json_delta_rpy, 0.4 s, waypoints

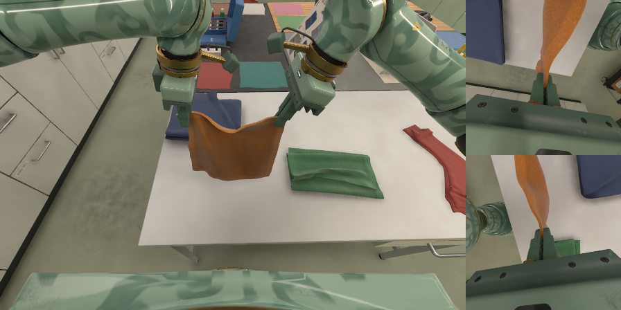R 422 -102 1121, 0 33 -94, 100 1 0, 3. L 421 105 1122, 0 15 -99, -100 0 0, 3. Base. Head 0 55. Camera 121 0 1415, 57 0 -82, 0 -100 0

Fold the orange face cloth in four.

{"right": {"position": {"x": -21.9, "y": -6.2, "z": -15.3}, "rotation": {"roll": 1.3, "pitch": 0.0, "yaw": 0.0}, "grip": 0.00}, "left": {"position": {"x": -21.9, "y": 0.9, "z": -18.8}, "rotation": {"roll": 1.3, "pitch": 0.0, "yaw": 0.0}, "grip": 0.01}, "base": {"forward": 0.0, "left": -0.1, "turn_left": 0.0}, "head": {"pan": 0.0, "tilt": -0.2}}
